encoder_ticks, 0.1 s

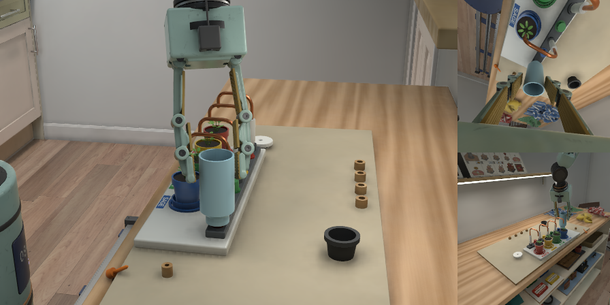R joints 18 14 134 -49 34 -66, 492 -301 1003, 0 -44 -90, 100 0 0, 65. Torso joints 31. Base. Camera 347 -1257 1412, 16 91 -37, 98 -17 -1
2256,2202,3574,1491,2430,1293,65,31,0,0,2048

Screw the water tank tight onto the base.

2291,2199,3553,1609,2418,1151,65,31,0,0,2048
